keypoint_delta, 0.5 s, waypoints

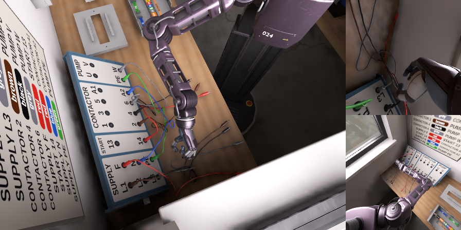R 54 811 142, -54 60 -59, 77 7 -63, 11, tips 14 23 90, 15 56 91, 5 37 62, -9 34 55, -18 33 50. Base. Camera 958, 4 94 34, 100 -4 0

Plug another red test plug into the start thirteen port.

R539491463560573562551558543t501500501i500501500m500500500r500500500l501500499 B500500500
